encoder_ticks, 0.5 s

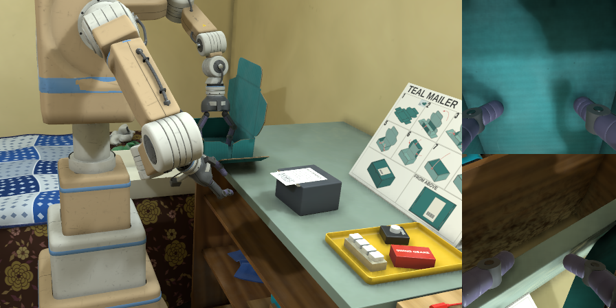R joints 27 57 -105 128 53 -35 -18, 324 -203 820, 75 36 -55, 1 83 56, 44, tips 0 -31 146, 0 30 146. L joints 98 6 -123 90 -46 9 -6, 386 62 839, -1 -21 -98, 100 -2 0, 64, tips 0 40 146, 0 -41 146. Torso joints 504. Base. Camera -111 -1331 1336, 35 87 -34, 94 -35 5
2353,2695,853,3502,2652,1652,1846,44,0,-31,146,0,30,146,3167,2117,649,3068,1528,2149,1979,64,0,40,146,0,-41,146,504,0,0,2048

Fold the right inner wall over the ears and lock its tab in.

2780,2816,891,3564,1906,1757,2528,44,0,-30,146,0,30,147,3159,2116,644,3064,1532,2143,1975,67,0,43,146,0,-40,147,503,0,0,2048
